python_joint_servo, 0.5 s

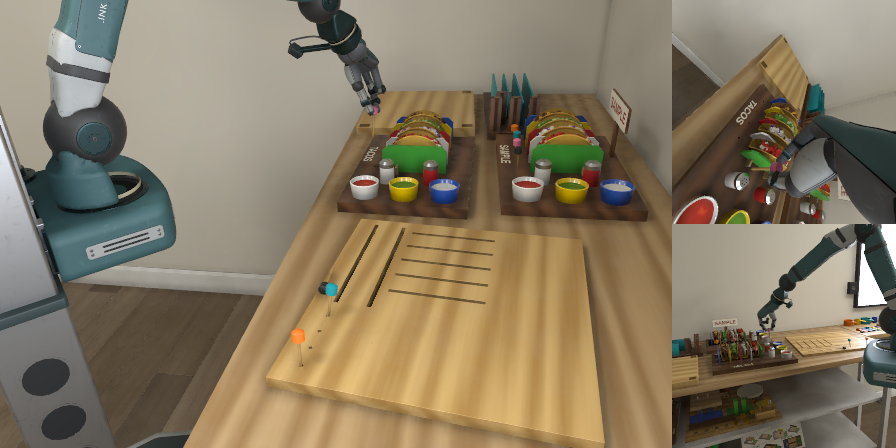R joints -1 15 112 18 -35, 595 -2 175, 7 -35 -94, 88 47 -11, 5, tips 15 32 124, 16 59 125, 7 43 71. Torso joints 618. Base. Camera -62 -893 495, 47 75 -46, 83 -55 -6
arm.servo_j([-0.009, 0.256, 1.957, 0.308, -0.614])
arm.gripper.move(0.005)
arm.move_thumb(0.015, 0.032, 0.124)
arm.move_index(0.016, 0.059, 0.125)
arm.move_middle(0.007, 0.043, 0.071)
torso.move(0.618)
base.move(0.000, 0.000, 0.000)

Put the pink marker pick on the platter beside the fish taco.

arm.servo_j([-0.133, 0.531, 1.739, 0.246, -0.579])
arm.gripper.move(0.001)
arm.move_thumb(0.015, 0.034, 0.124)
arm.move_index(0.016, 0.057, 0.124)
arm.move_middle(0.006, 0.043, 0.071)
